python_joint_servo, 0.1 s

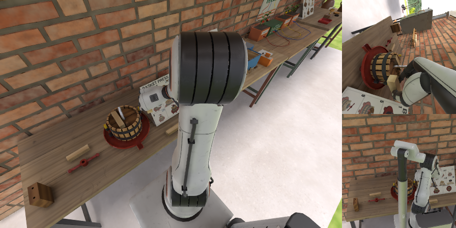R joints 39 6 133 56 64 158, 534 -137 248, 66 -14 -74, 21 98 0, 11, tips 22 44 176, 23 89 178, 9 64 89, -14 61 79, -31 60 72. Torso joints 581. Base. Camera 1 109 862, 50 -39 -77, -62 -79 0
arm.servo_j([0.678, 0.103, 2.317, 0.975, 1.117, 2.757])
arm.gripper.move(0.011)
arm.move_thumb(0.022, 0.044, 0.176)
arm.move_index(0.023, 0.089, 0.178)
arm.move_middle(0.009, 0.064, 0.089)
arm.move_ring(-0.014, 0.061, 0.079)
arm.move_little(-0.031, 0.060, 0.072)
torso.move(0.581)
base.move(0.000, 0.000, 0.000)

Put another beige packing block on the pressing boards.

arm.servo_j([0.575, 0.139, 2.281, 0.959, 1.142, 2.740])
arm.gripper.move(0.000)
arm.move_thumb(0.026, 0.074, 0.166)
arm.move_index(0.027, 0.063, 0.168)
arm.move_ring(-0.015, 0.060, 0.079)
